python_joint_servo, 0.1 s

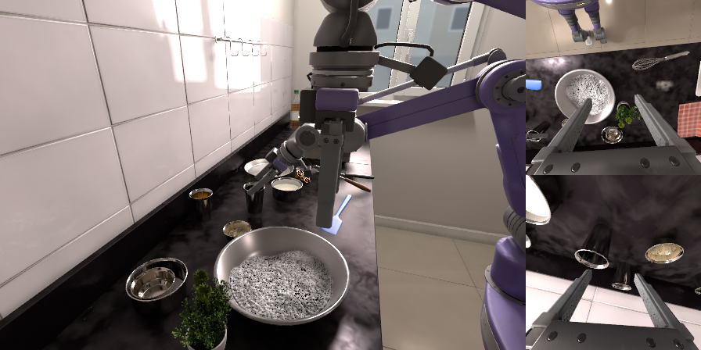R joints 3 19 105 1 38 -11, 656 -207 131, 69 -3 -72, -9 99 -12, 80. L joints 4 2 61 1 82 -4, 400 201 332, 0 0 -100, 0 100 0, 80. Torso joints 282. Camera 380 518 499, 30 -87 -40, -95 -32 -1
right.servo_j([0.046, 0.328, 1.830, 0.013, 0.670, -0.190])
right.gripper.move(0.080)
left.servo_j([0.063, 0.031, 1.072, 0.009, 1.431, -0.064])
left.gripper.move(0.080)
torso.move(0.282)

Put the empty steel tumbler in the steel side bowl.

right.servo_j([0.088, 0.320, 1.860, 0.024, 0.646, -0.090])
